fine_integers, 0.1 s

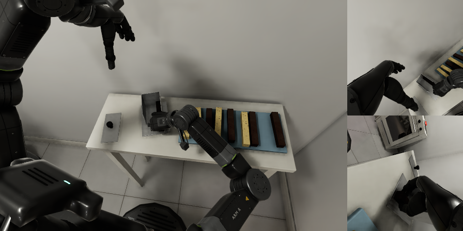R 498 -7 28, 48 21 -85, -40 92 1, 25, tips 14 27 124, 23 67 125, 6 67 126, -10 43 56, -22 42 51. L 474 36 441, 0 0 -100, -100 0 0, 96, tips 15 12 123, 21 -106 124, 4 -106 125, -13 -107 122, -28 -104 102. Base. Camera 115 -240 742, 52 22 -83, 28 -96 -8
49805,-695,2802,-5223,25412,1577,2537,1395,2702,12442,2347,6734,12501,609,6745,12589,-1010,4258,5604,-2202,4206,5080,47388,3566,44120,22215,-22208,-37,9600,1504,1197,12309,2111,-10565,12424,396,-10618,12530,-1255,-10691,12154,-2815,-10437,10222,0,0,0

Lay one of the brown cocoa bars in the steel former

49710,-710,2923,-5221,25408,1579,3094,1393,2406,12343,2341,7007,12499,595,6913,12533,-1055,4207,5664,-2165,4207,5068,47384,3567,44122,22221,-22216,-58,9600,1502,1196,12309,2111,-10564,12424,395,-10618,12530,-1256,-10691,12154,-2815,-10437,10222,10,-17,-1
